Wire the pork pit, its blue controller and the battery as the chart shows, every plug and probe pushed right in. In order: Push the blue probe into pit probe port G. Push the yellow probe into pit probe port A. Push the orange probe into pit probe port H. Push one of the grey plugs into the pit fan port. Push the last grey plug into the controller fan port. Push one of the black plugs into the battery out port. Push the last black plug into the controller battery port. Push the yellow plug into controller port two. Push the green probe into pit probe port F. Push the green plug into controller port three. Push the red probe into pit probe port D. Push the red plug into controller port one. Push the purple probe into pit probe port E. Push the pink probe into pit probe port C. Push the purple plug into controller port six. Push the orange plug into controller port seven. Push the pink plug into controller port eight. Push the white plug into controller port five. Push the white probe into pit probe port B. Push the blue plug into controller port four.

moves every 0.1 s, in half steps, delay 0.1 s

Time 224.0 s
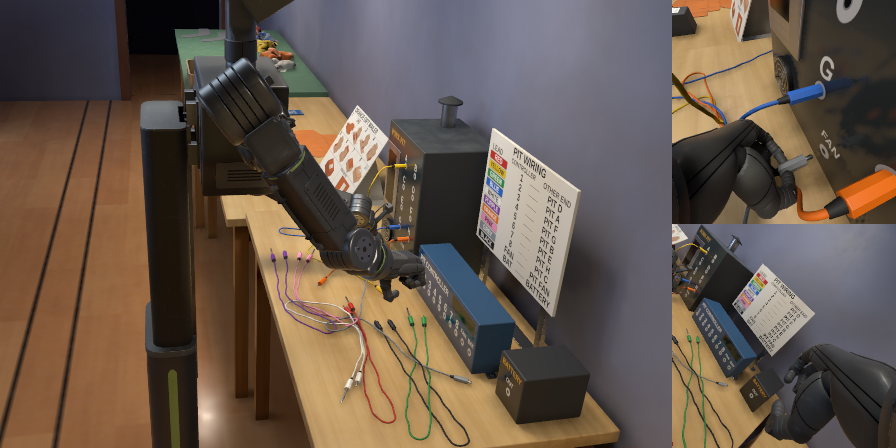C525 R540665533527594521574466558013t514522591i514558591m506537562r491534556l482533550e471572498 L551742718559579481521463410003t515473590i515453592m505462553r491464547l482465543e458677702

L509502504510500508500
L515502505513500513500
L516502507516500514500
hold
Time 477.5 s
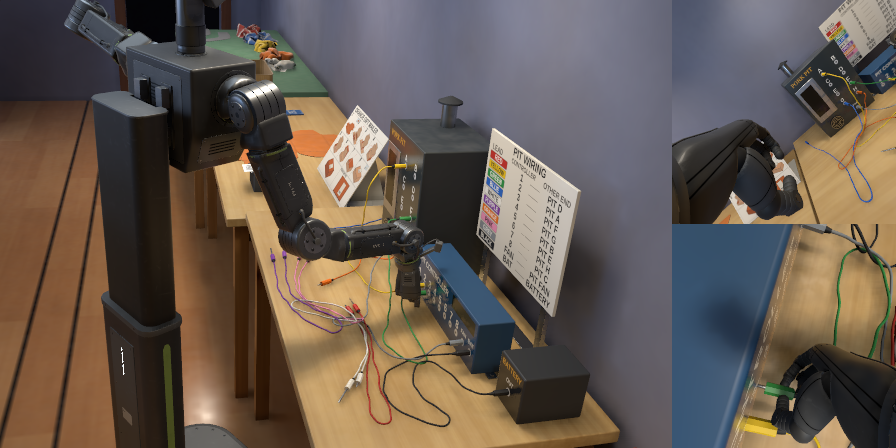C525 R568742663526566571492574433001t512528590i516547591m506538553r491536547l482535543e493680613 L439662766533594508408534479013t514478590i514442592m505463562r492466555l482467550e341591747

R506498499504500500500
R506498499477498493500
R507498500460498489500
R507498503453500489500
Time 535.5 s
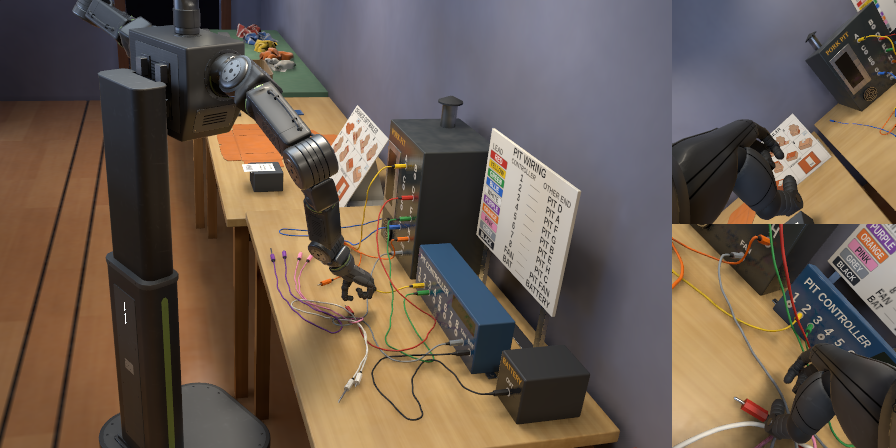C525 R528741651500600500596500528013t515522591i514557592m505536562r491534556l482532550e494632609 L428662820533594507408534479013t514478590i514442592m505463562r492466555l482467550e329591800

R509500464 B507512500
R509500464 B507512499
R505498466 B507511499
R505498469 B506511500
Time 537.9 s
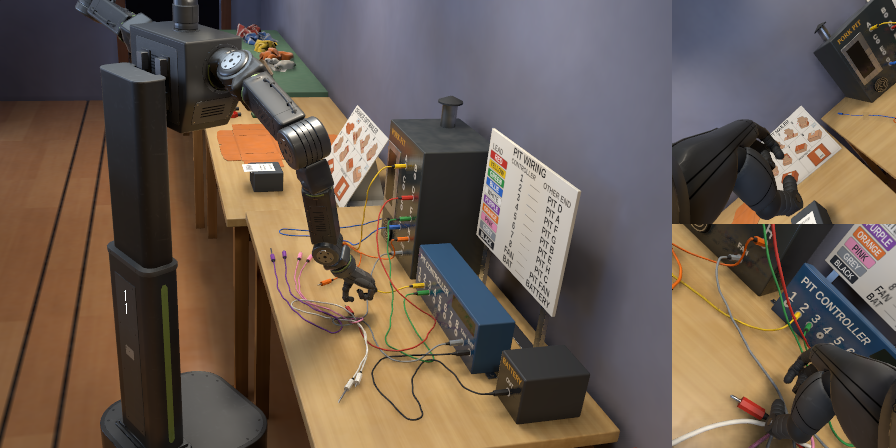C525 R528741650498600506596501529013t515522591i514557592m505536562r491534556l482532550e489628621 L425662834533594507408534479013t514478590i514442592m505463562r492466555l482467550e326591815

R508504505520496506500e370574467
R506498487520496506500e292630481
R498494462524496509500e286648513
R488490442531496512500e345628541
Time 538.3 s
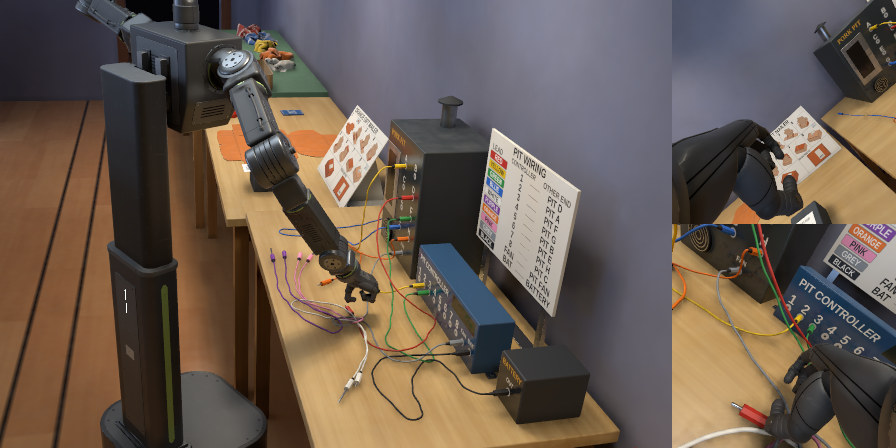C525 R530741649492598518595502532013t515522591i514557592m505536562r491534556l482532550e464643617 L425662834533594507408534479013t514478590i514442592m505463562r492466555l482467550e326591815

R486494450539494514500e427594549
R494498466545492512500e493560542
R500498477541492510500e526536531
R503498482533494508500
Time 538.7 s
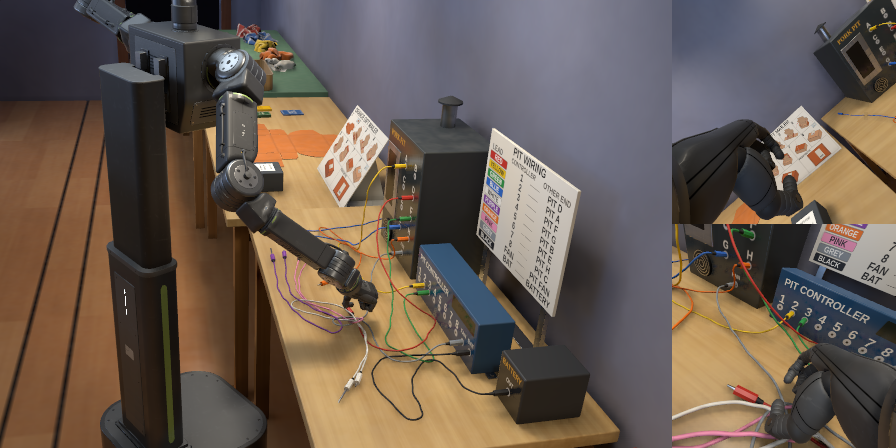C525 R528740642484591538593501536013t515522591i514557592m505536562r491534556l482532550e457656625 L424662834533594507408534479013t514478590i514442592m505463562r492466555l482467550e326591815

R502496487522496505500
hold
hold
hold
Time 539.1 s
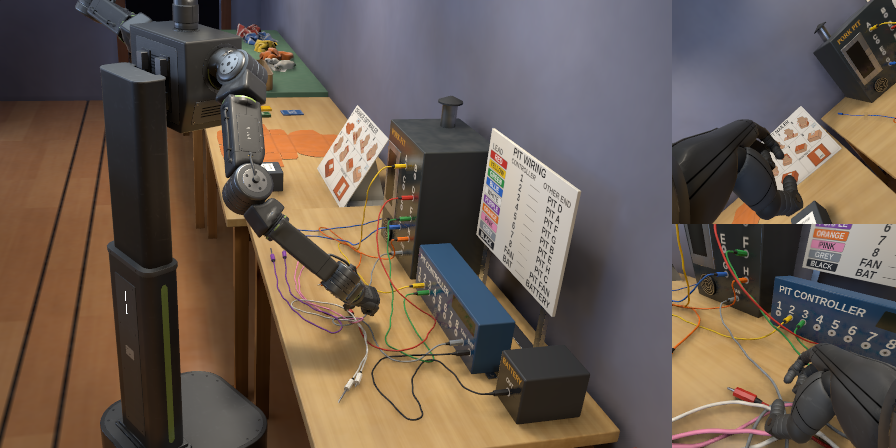C525 R528740641481586547593500537013t515522591i514557592m505536562r491534556l482532550e460658627 L425662834533594508408534479013t514478590i514442592m505463562r492466555l482467550e326592815

R500500500
hold
R499502505497500499500
R492506521493500497500
R483512541491500496500
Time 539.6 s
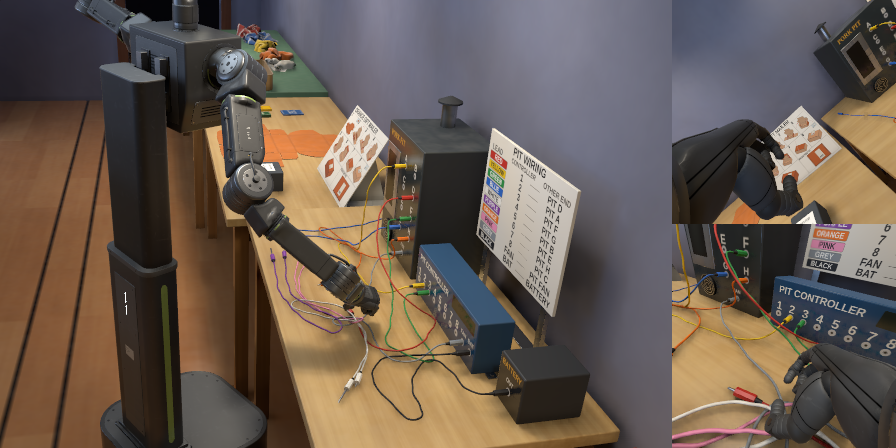C525 R528740641481587546593500538013t515522591i514557592m505536562r491534556l482532550e459657626 L425662834533594508408534479013t514478590i514442592m505463562r492466555l482467550e326592815

R472520566484500493500
R468526585481500493500
R464530595478500490500
R465528589480502491500
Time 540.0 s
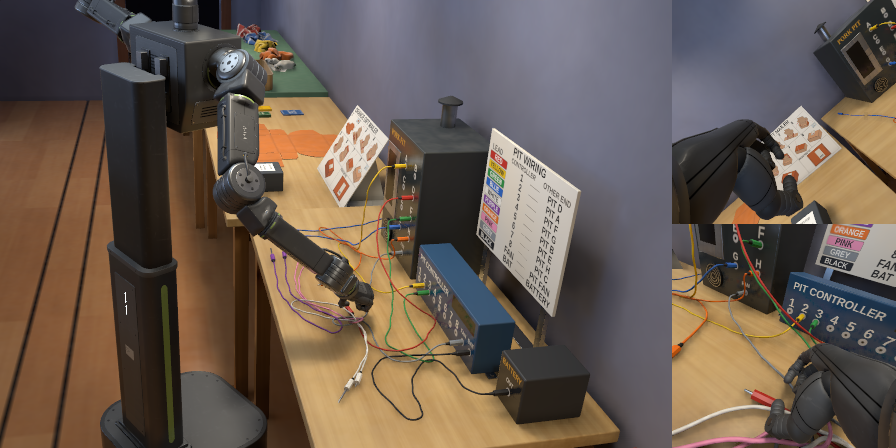C525 R524744652484591538593501538013t515522591i514557592m505536562r491534556l482532550e454657625 L424662834533594508408534479013t514478590i514442592m505463562r492466555l482467550e326592815

R474528569486502492500e492500498
R484528543492500495500e498512508
R494528520496500498500e497522518
R499526503e498522520
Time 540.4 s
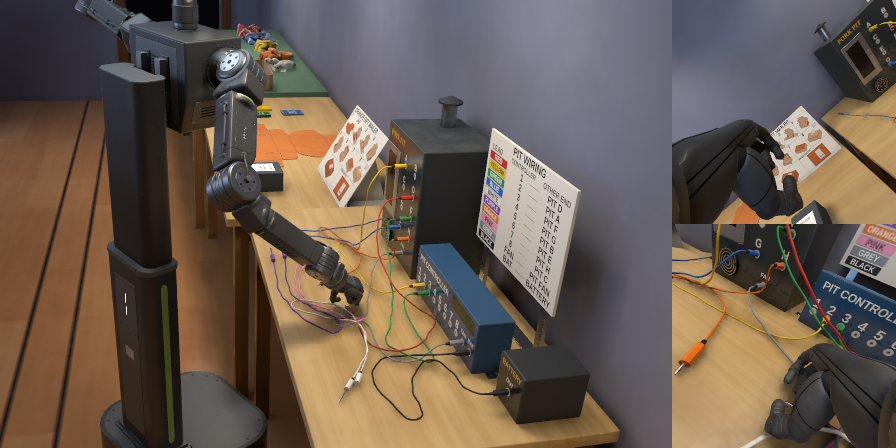C525 R520749662488595530593500537013t515522591i514557592m505536562r491534556l482532550e453657626 L424662834533594507408534479013t514478590i514442592m505463562r492466555l482467550e326591815

R504518488501500502500
R507510477
R510504470503500501500
R511502468503500501500t499499500
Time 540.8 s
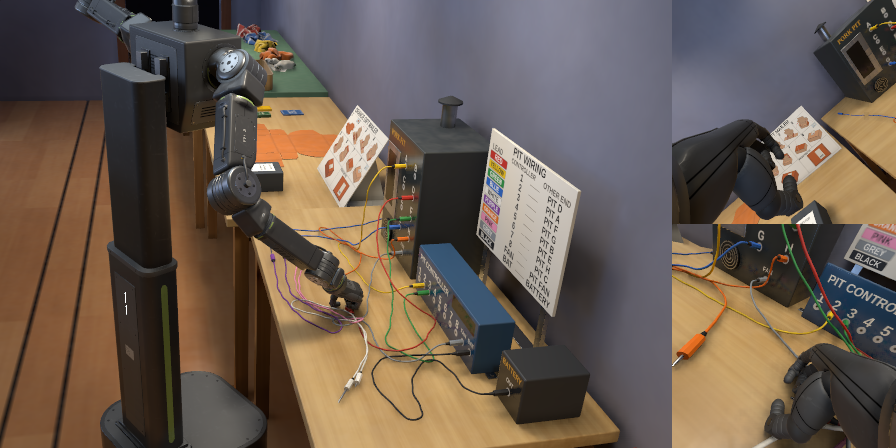C525 R520751660488594530593500537013t515522591i514557591m505536562r491534556l482532550e453660628 L424662834533594507408534479013t514478590i514442592m505463562r492466555l482467550e326592815

R513502467505500501500
R513500467509500504500
R511500465516500507500
R513502467521500508500t499500500
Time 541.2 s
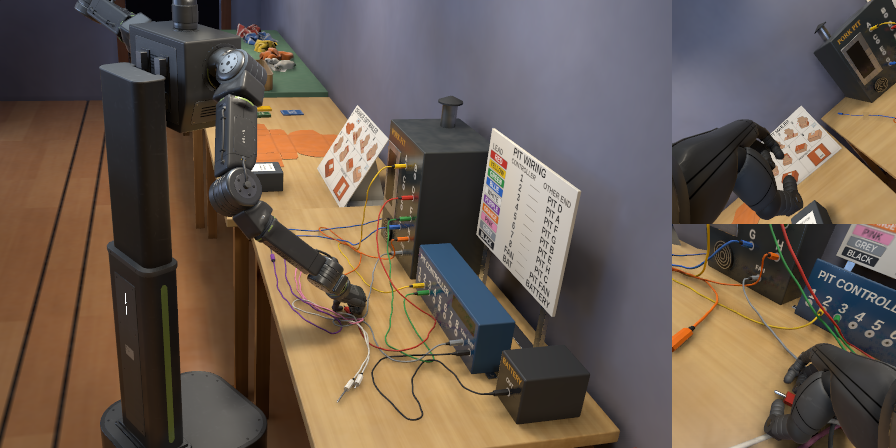C525 R522751655486593534593500537013t515521591i514557591m505536562r492534555l482532550e454662630 L424662834533594507408534479013t514478590i514442592m505463562r492466555l482467550e326592815

R510502470522500510500
R508500479520500506500
R503500486512500504500t498500500
hold
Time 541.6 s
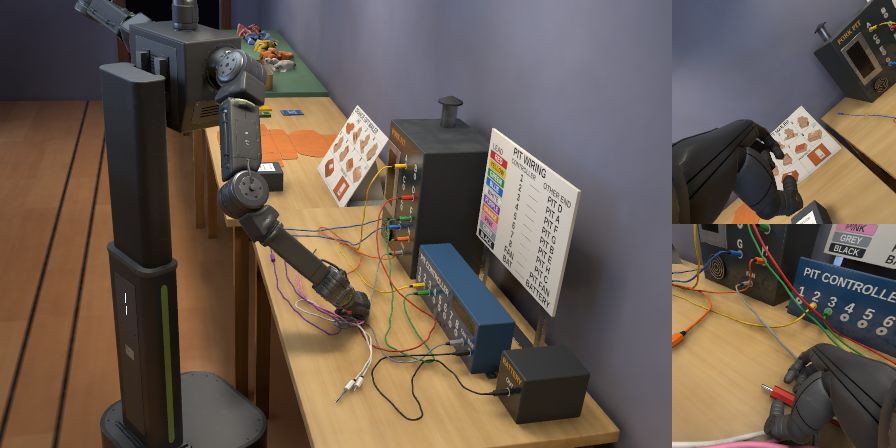C525 R524751651482588545593500537014t515521591i514557591m505536562r492534556l482532550e459664633 L424662834533594507408534479013t514478590i514442592m505463562r492466555l482467550e326592815

hold
Rl501501500
hold
Rt499501499
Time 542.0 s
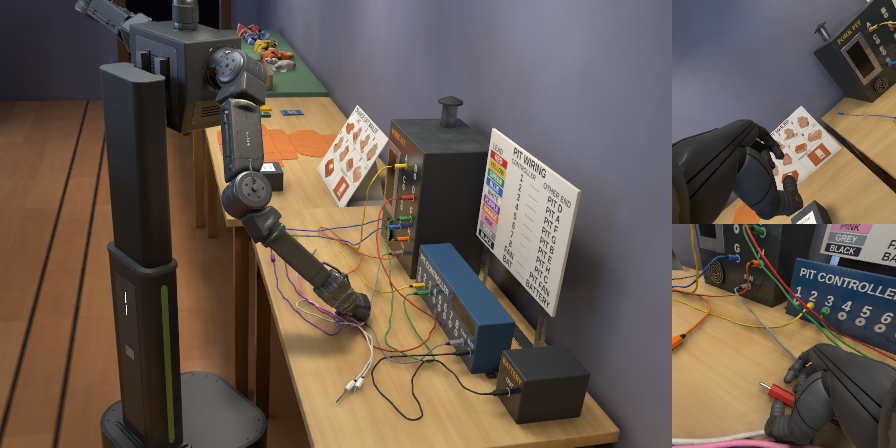C525 R524751651482587546593500537014t514521591i514557591m505536562r492534556l482533550e459664633 L424662834533594507408534479013t514478590i514442592m505463562r492466555l482467550e326592815

R499500498496500498500
R499500498491500496500
R499500494485500495500
R500498488484500493500
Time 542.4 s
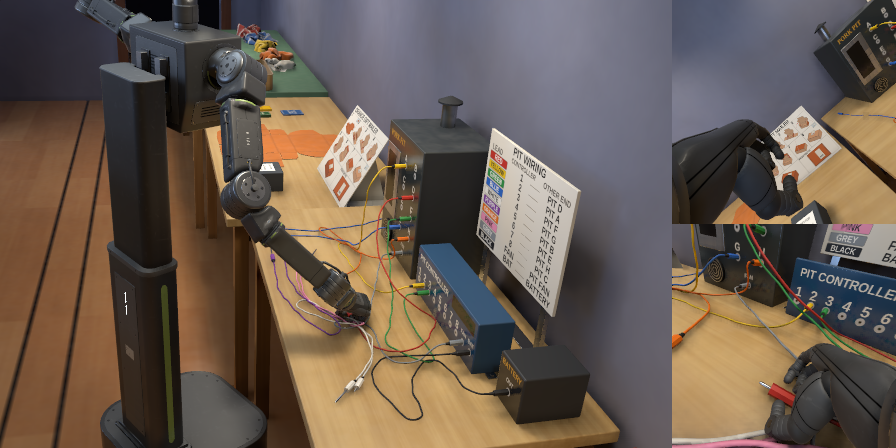C525 R524751651483589543593500537013t514521590i514557591m505536562r492534556l483533550e457663632 L424662834533594507408534479013t514478590i514442592m505463562r492466555l482467550e326592815

R502500485491500496500m499500501
R504500484503500501500
R504500488512500504500l500499500
R502500492518500506500t499500501m500500499
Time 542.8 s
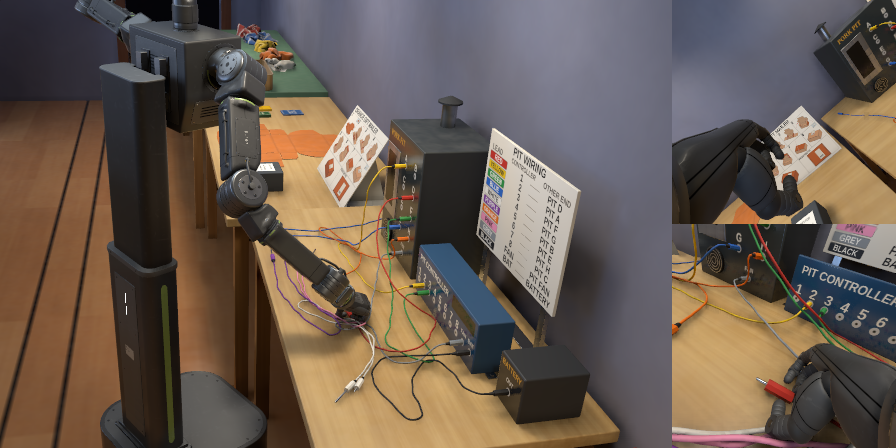C525 R524751649484590539593500537013t514521590i514557591m505536563r492534556l483533550e458663631 L424662834533594507408534479013t514478590i514442592m505463562r492466555l482467550e326592815

hold
R501500497508500502500
hold
hold
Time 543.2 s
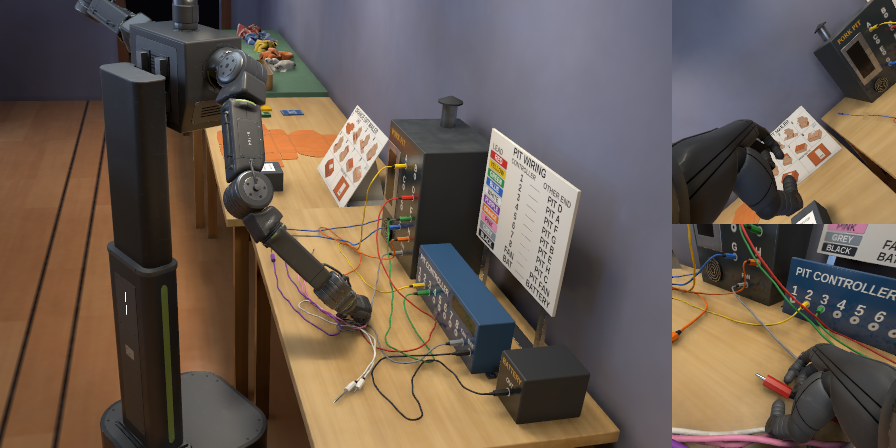C525 R524751648482587546593500537013t514521591i514557591m505536562r492534556l483532550e460664633 L424662834533594507408534479013t514478590i514442592m505463562r492466555l482467550e326592815

hold
Rl499500501
R500502500
R500502500501506502500
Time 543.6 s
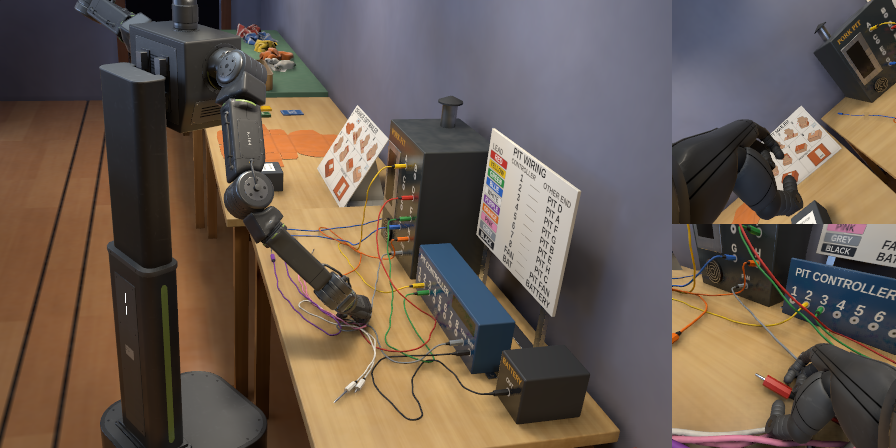C525 R524751648482587546593500537013t514521591i514557591m505536562r492534556l482532550e460664633 L424662834533594507408534479013t514478590i514442592m505463562r492466555l482467550e326592815

R501502502501514502500l500501500
R501504502503520501500
R501504502503522501500
R501504502503518501500
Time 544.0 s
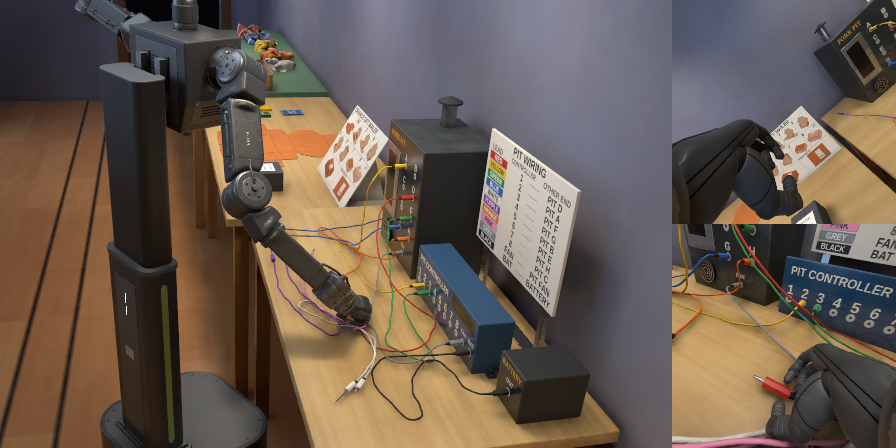C525 R525751648485587547595500530013t513521591i514557591m505536562r492534556l482533550e458664632 L424662834533594507408534479013t514478590i514442592m505463562r492466555l482467550e326592815

hold
Rt501500500
hold
hold
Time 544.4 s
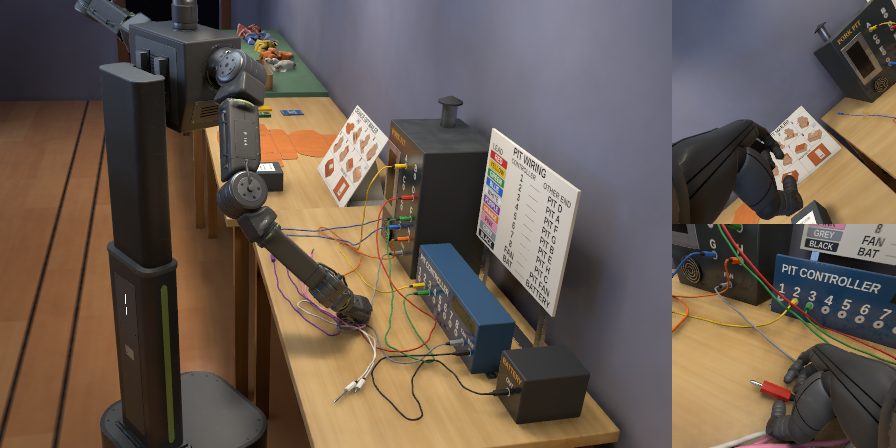C525 R525751648487587548597501524013t513521590i514557591m505536562r492534556l482533550e457664632 L424662834533594507408534479013t514478590i514442592m505463562r492466555l482467550e326592815

Rl501499500
hold
Rt501505500i500496500
R498502501i500495500
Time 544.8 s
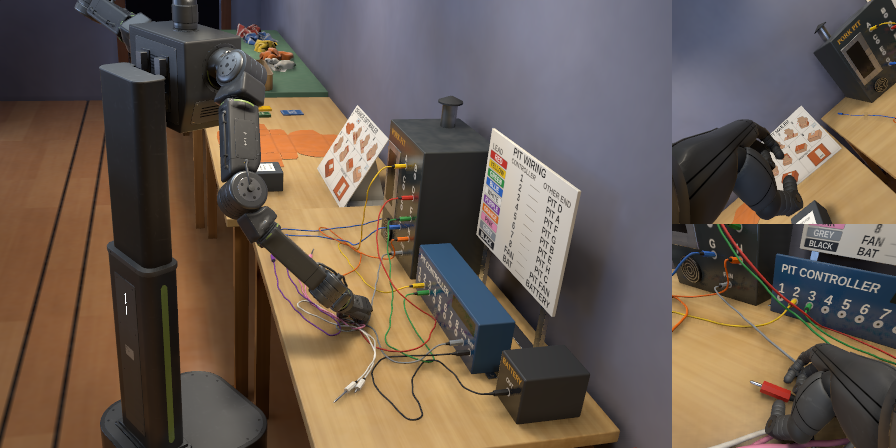C525 R525751648487587548597500524013t514521590i514557591m505536562r492534556l483533550e457664632 L424662834533594507408534479013t514478590i514442592m505463562r492466555l482467550e326592815

R498500501i500495500
Ri501495500
Ri501495500
Rt500502500i501495500
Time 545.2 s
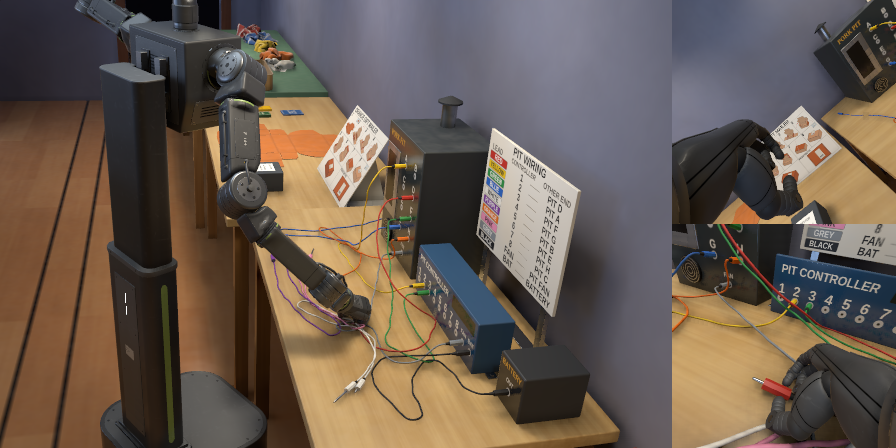C525 R525751649487587548597500524006t515525591i515551592m505536562r492534556l483533550e456664632 L424662834533594507408534479013t514478590i514442592m505463562r492466555l482467550e326592815

Rt499503500i500495500
Rt500499499i500499499
Rt500503498i501496498r500500499l500500499
Rt500506497i501494496m501500497r500500497l500500498
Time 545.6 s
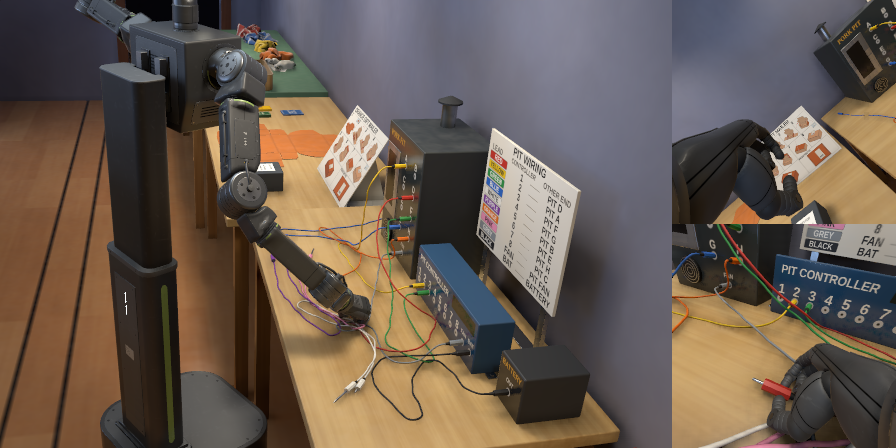C525 R525751649488586549597500524005t515525591i515549592m505536562r492534556l483532550e456664632 L424662834533594507408534479013t514478590i514442592m505463562r492466555l482467550e326592815

Ri501494497
Rl501500498
Ri501495498m500500497r500500498l501500498
Rr500500498
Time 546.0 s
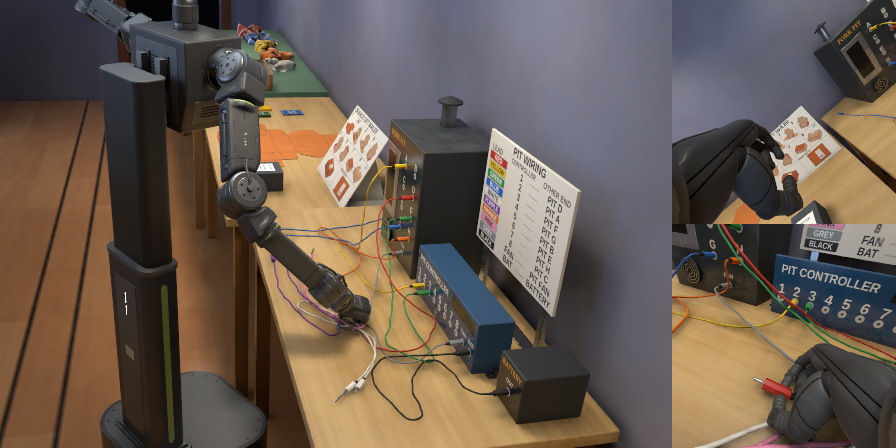C525 R525751649488586549597500524003t515527590i516547591m506536559r492533553l483533548e456664632 L424662834533594507408534479013t514478590i514442592m505463562r492466555l482467550e326592815

R500500500m500500497r500500498l500500498
hold
Ri501494497m500500497r500500498l500500498
hold
R500500500
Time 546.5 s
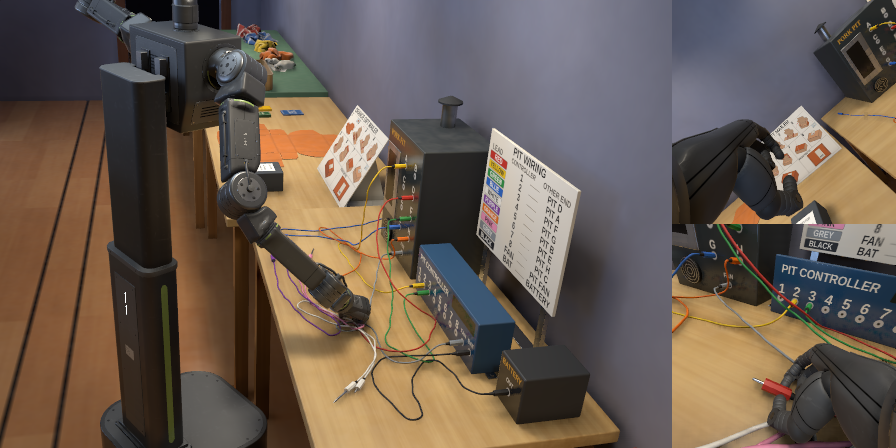C525 R525751649488586549597500524003t515526590i516547592m506536554r492533550l482533545e456664632 L424662834533594507408534479013t514478590i514442592m505463562r492466555l482467550e326592815

R499500503t500506498m500501499r500501498l500501499
hold
hold
hold
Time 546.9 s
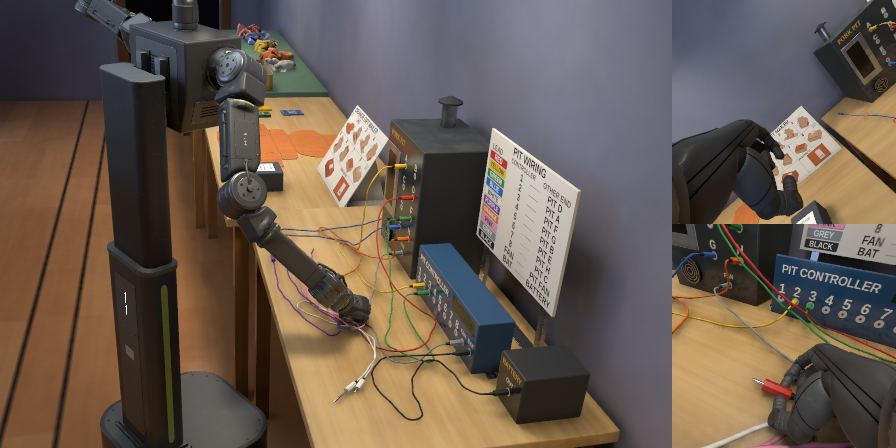C525 R525751649488586549597500524003t515526590i516547592m506537553r492534548l482534544e456664632 L424662834533594507408534479013t514478590i514442592m505463562r492466555l482467550e326592815

hold
Rm500501500r500501499l500501499
hold
hold
R500494504
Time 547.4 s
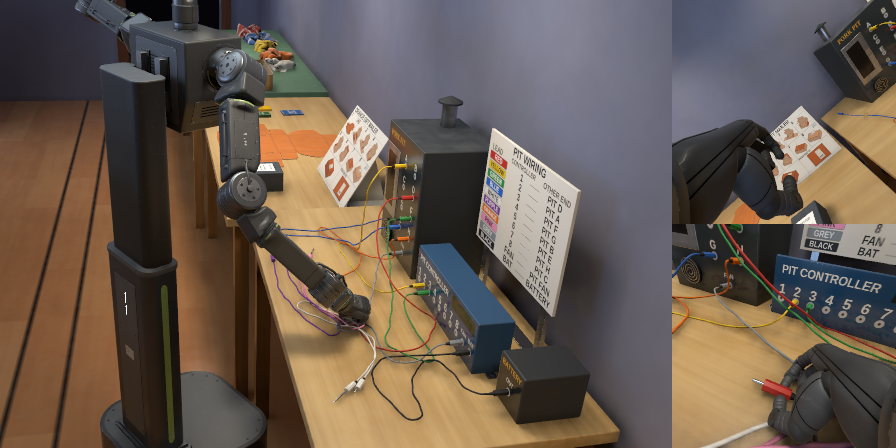C525 R525751649488586549597500524004t515526590i516547592m506538553r492535547l482535543e456664632 L424662834533594507408534479013t514478590i514442592m505463562r492466555l482467550e326592815

R499488510t501510496i501491495m500499501r499501500
R498482520t502516492i503486491l500500501
R496478528t502517491i504484490e478490487
R496476540t502517491m500500499l500500499
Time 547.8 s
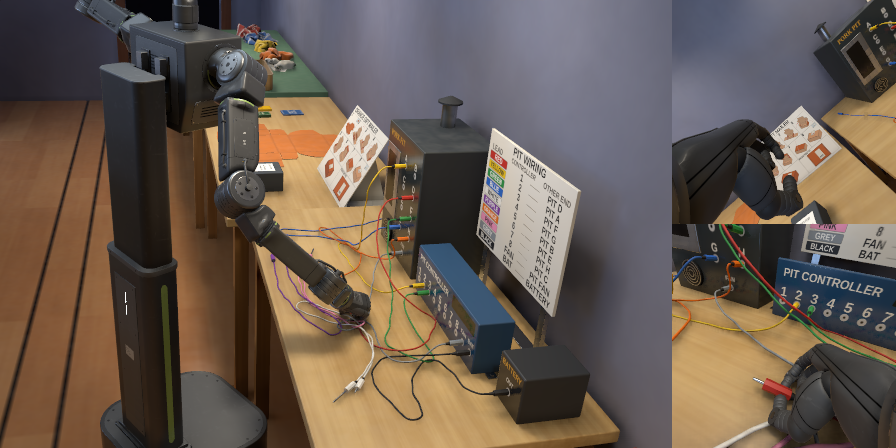C525 R525749652488586549597500524002t515528590i516547591m506537554r491536548l482535544e454663631 L424662834533594508408534479013t514478590i514442592m505463562r492466555l482467550e326592815

R496476547m500501499l500500499
R496476551
R496478551
R497478549
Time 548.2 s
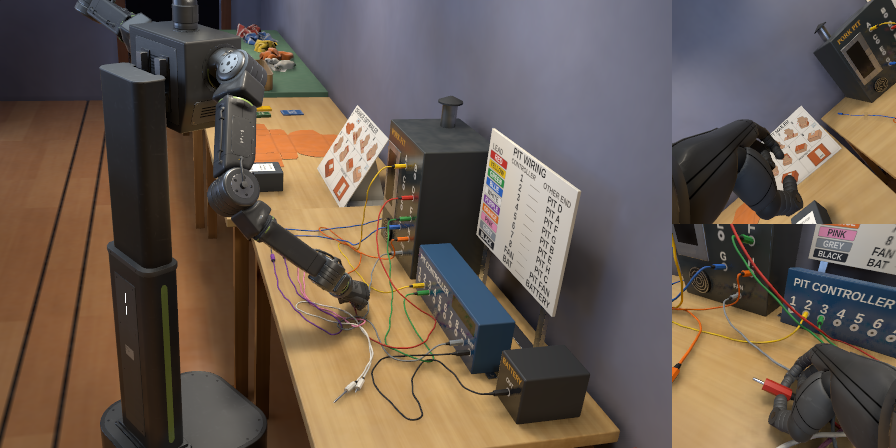C525 R524745660488587549597500524002t514528590i515547592m506538553r491536547l481535543e452660628 L424662834533594507408534479013t514478590i514442592m505463562r492466555l482467550e326592815

R495482543
R497486530
hold
hold
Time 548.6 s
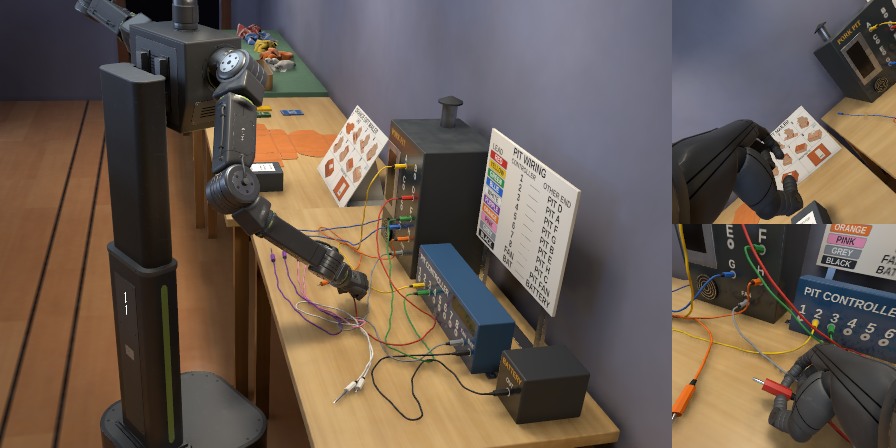C525 R524743665488586549597500524002t514528590i515547592m506538553r491536547l481535543e452658626 L424662834533594507408534479013t514478590i514442592m505463562r492466555l482467550e326592815

hold
hold
hold
hold
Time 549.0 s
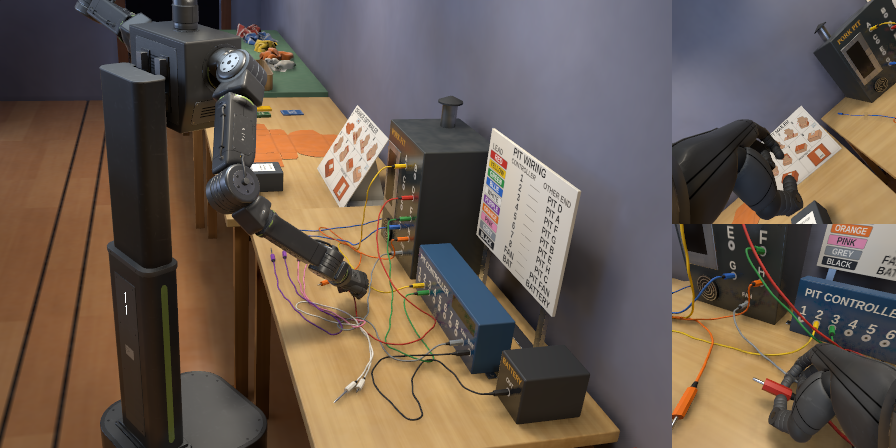C525 R524743666488586549597500524002t514528590i515547592m506538553r491536547l481535543e452658626 L424662834533594507408534479013t514478590i514442592m505463562r492466555l482467550e326592815

hold
R499486498501506497500
R500470500504516495500
R503444498506530491500
R507424500509542488500
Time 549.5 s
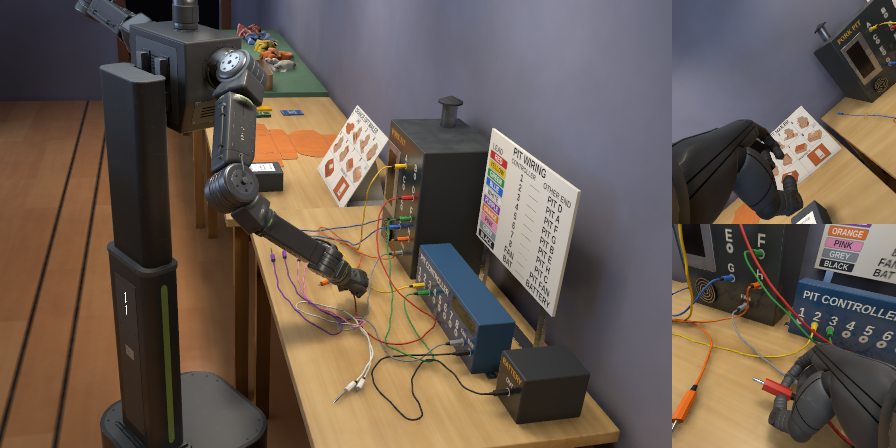C525 R524740666491586550598499519002t514528590i515547592m506538553r491536547l481535543e449655624 L425662834533594507408534479013t514478590i514442592m505463562r492466555l482467550e326592815

R517414501512552486500
R525416506514558484500e503434458
R534424510514562484500e514454473
R542436512512564486500e508482490
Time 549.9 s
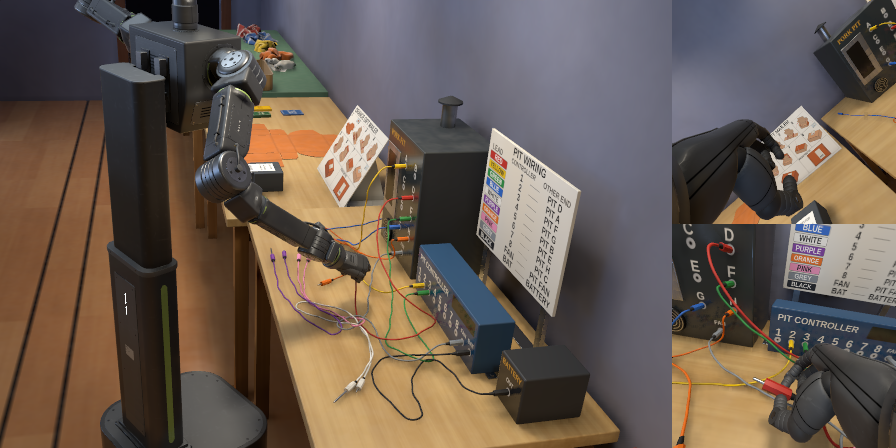C525 R528726666513582555599490490002t514528590i515547592m506538553r491536547l481535543e449645617 L424662834533594508408534479013t514478590i514442592m505463562r492466555l482467550e326592815

R552448515510564485500e500520512
R558460519506564487500e500548528
R564470524504564488500e513566541
R569478528502566492500e526580554
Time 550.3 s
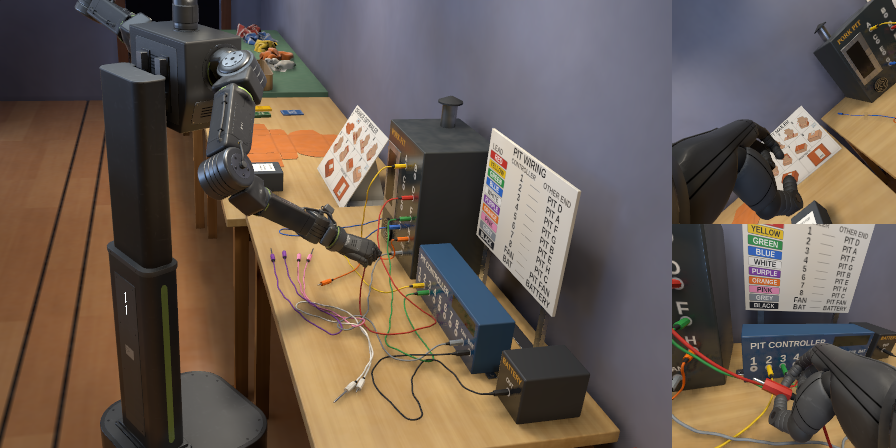C525 R537718669539578549588484455002t514528590i515547592m506538553r491536547l481535543e450649620 L424662834533594508408534479013t514478590i514442592m505463562r492466555l482467550e326592815

R572488534501566495500e540588569
R571498539502566499500e549596588
R564516540502566508500e553596603
R556534538504564514500e555590614
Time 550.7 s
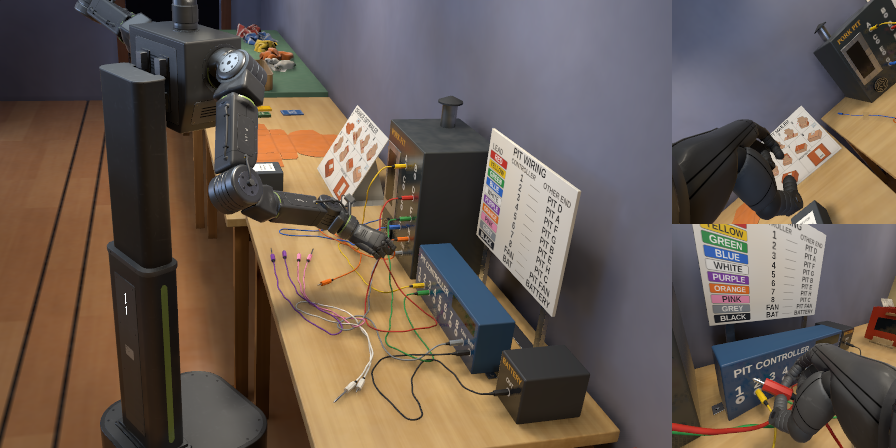C525 R549716673557576532565482426002t514528590i515547592m506538553r491536547l481535543e457664632 L424662834533594508408534479013t514478590i514442592m505463562r492466555l482467550e326591815

R544558534505560520500e555580621
R532582530506554522500e550566621
R521600523507546524500e545550613
R511606514507540524500e542536601
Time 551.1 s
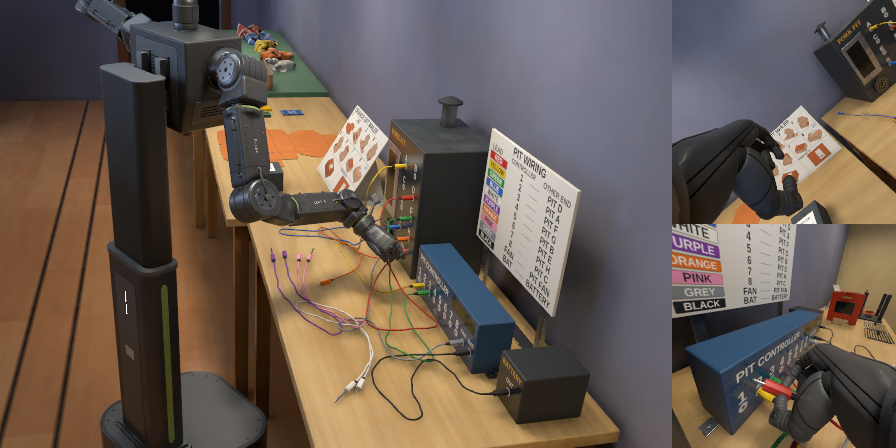C525 R557726678557581515538491408002t514528590i515547592m506538553r491536547l481535543e465676652 L425662834533594507408534479013t514478590i514442592m505463562r492466555l482467550e326591815

R505590509505528520500
R502566503502520515500
R500538500
hold
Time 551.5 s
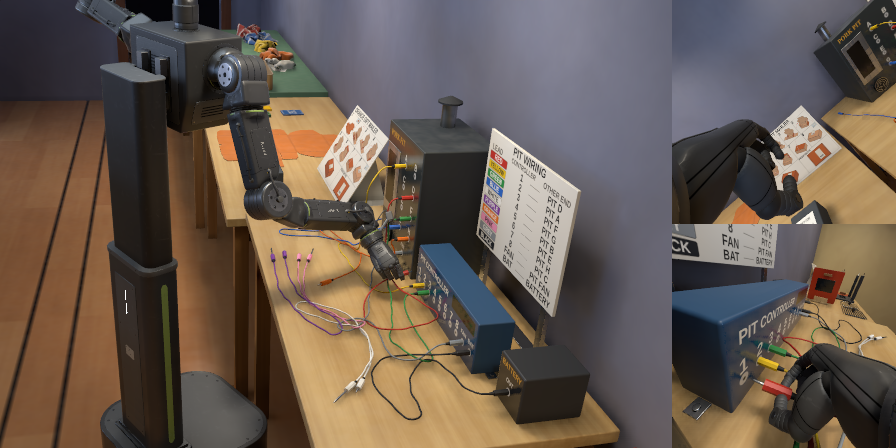C525 R558741680550586509523496403002t514528590i515547592m506538553r491536547l481535543e470679663 L425662834533594507408534479013t514478590i514442592m505463562r492466555l482467550e326592815

hold
hold
hold
hold
hold
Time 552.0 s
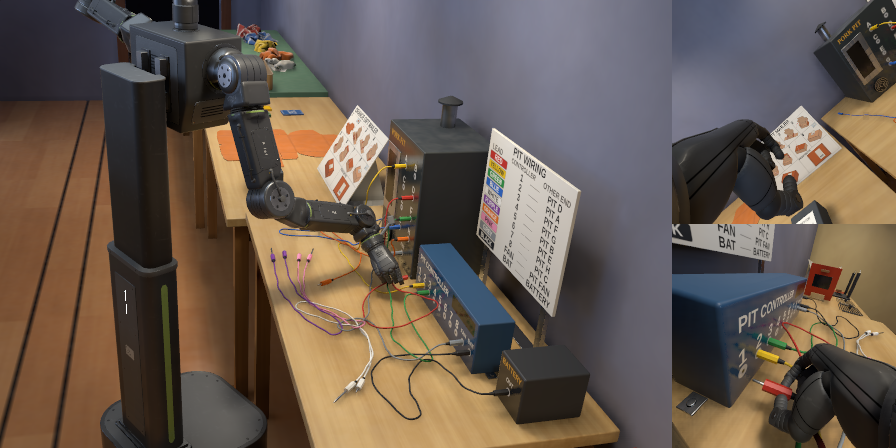C525 R558742680549587508522496403002t514528590i515547592m506538553r491536547l481535543e470679663 L425662834533594507408534479013t514478590i514442592m505463562r492466555l482467550e326592815

R500500496
hold
hold
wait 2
R502498499504502502500
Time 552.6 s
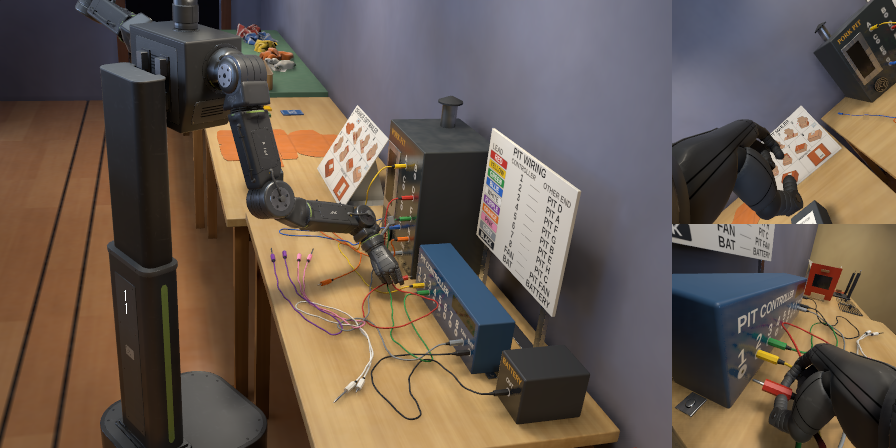C525 R558742679549587508522496403002t514528590i515547592m506538553r491536547l481535543e470679663 L425662834533594507408534479013t514478590i514442592m505463562r492466555l482467550e326592815

R503500498509504506500
R506500499514506512500
R511500498518508517500
R512500500520510521500
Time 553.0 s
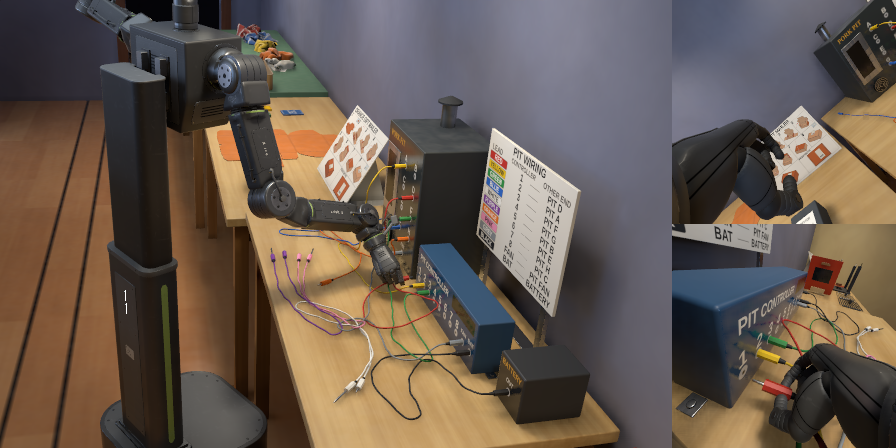C525 R559742680544589512519504402002t514528590i515547592m506538553r491536547l481535543e472679664 L425662834533594507408534479013t514478590i514442592m505463562r492466555l482467550e326592815

R513500499521510523500
R512500500519508519500
R509500499516506514500
R503498498510504508500
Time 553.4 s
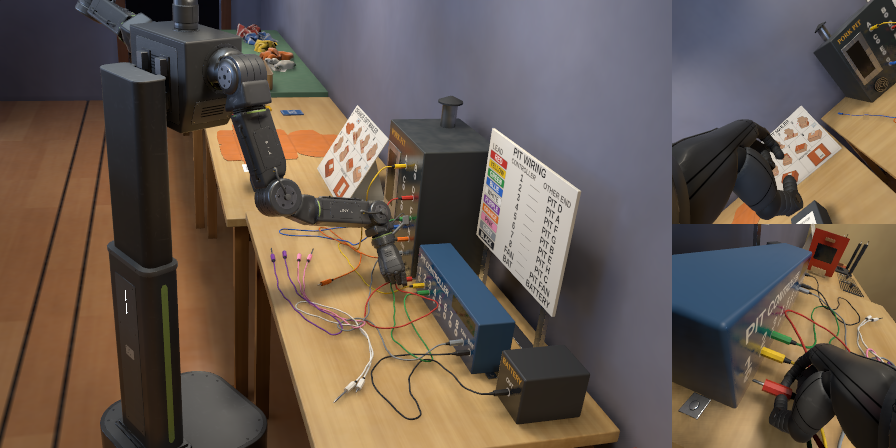C525 R561743680535592520513516402002t514528590i515547592m506538553r491536547l481535543e475678665 L425662834533594507408534479013t514478590i514442592m505463562r492466555l482467550e326592815

R501498497
hold
hold
hold
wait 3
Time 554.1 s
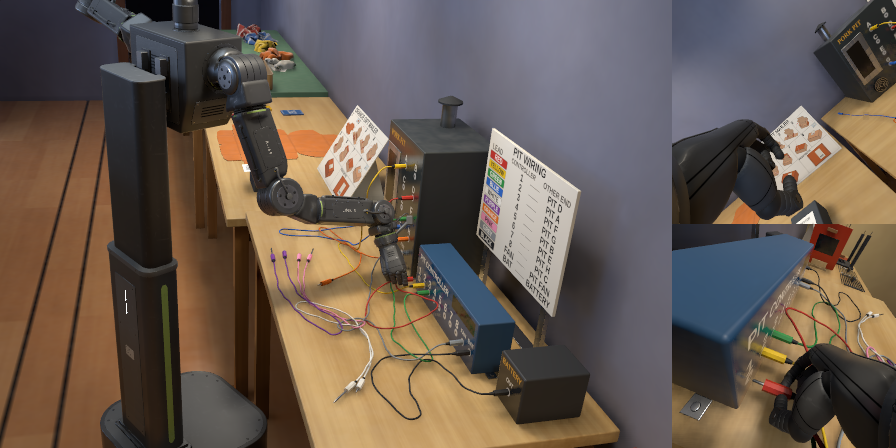C525 R561742680534592521512518402002t514528590i515547592m506538553r491536547l481535543e476678665 L425662834533594507408534479013t514478590i514442592m505463562r492466555l482467550e326591815

hold
R502500499500504500500
R503500498500508500500
R506500499500508500500
R509500499502506499500
R509500499
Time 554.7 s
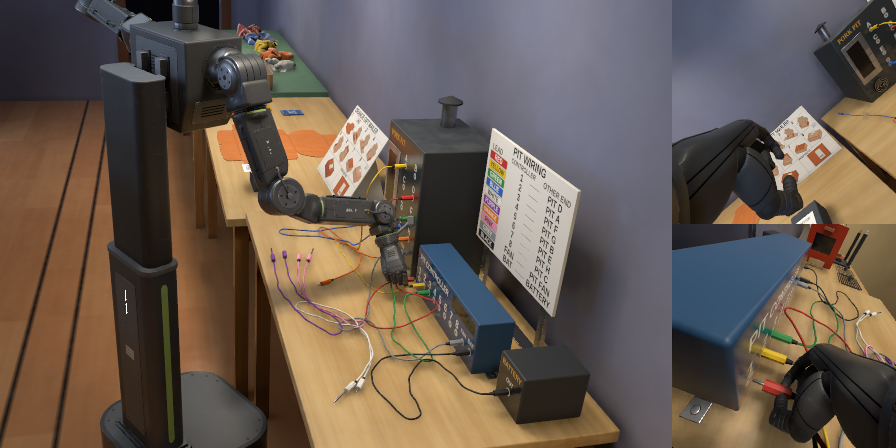C525 R562742680534592520509518402002t514528590i515547592m506538553r491536547l481535543e477678667 L425662834533594507408534479013t514478590i514442592m505463562r492466555l482467550e326592815

R507500500
hold
R504500500
hold
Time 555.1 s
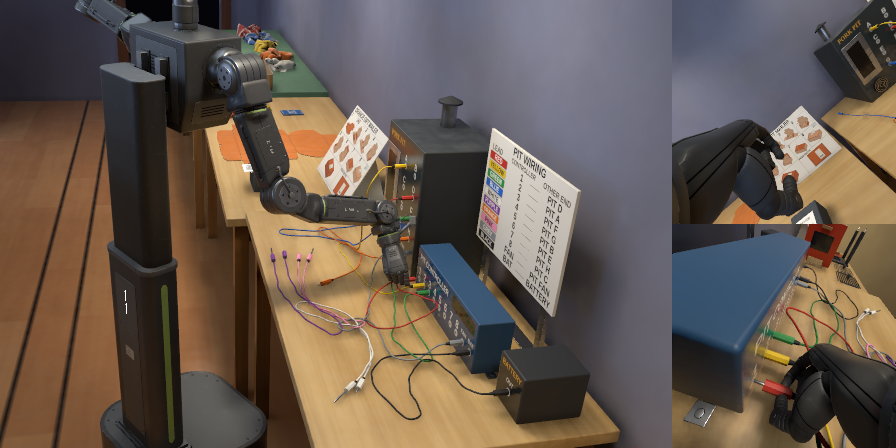C525 R562742680535592520508519402002t514528590i515547592m506538553r491536547l481535543e478678668 L424662834533594507408534479013t514478590i514442592m505463562r492466555l482467550e326592815

R502500499500500500500
hold
hold
R503500498495500499500
R504500500484500496500
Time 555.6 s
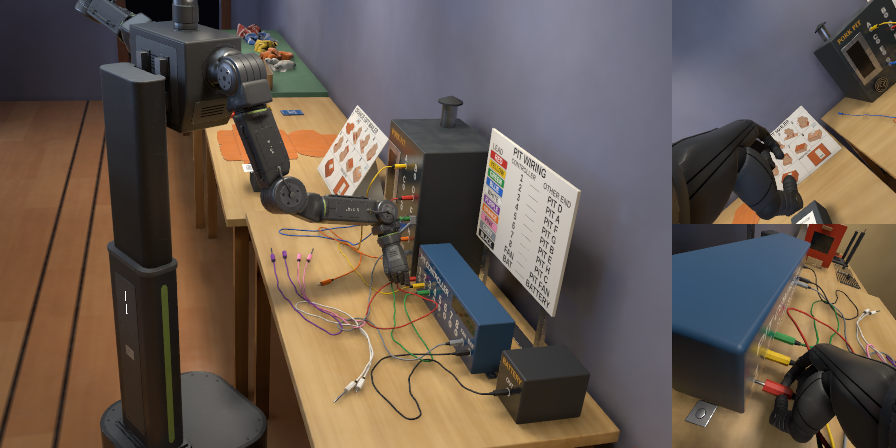C525 R563742680535592519508518402002t514528590i515547592m506538553r491536547l481535543e478678668 L424662834533594507408534479013t514478590i514442592m505463562r492466555l482467550e326592815

R506500499
R507500500500500500500
R506500499519500505500
R506500499530500507500
